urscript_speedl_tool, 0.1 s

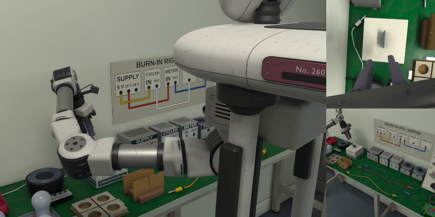R -271 442 1157, 21 94 28, 82 -1 -57, 30. Base. Camera 637, 0 29 96, 100 0 0

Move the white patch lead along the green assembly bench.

speedl(in_tool([-0.111, -0.169, 0.082, 0.10, -0.06, -0.15]), a=5)
rq_move(185)
set_base([0.000, 0.000, 0.00])
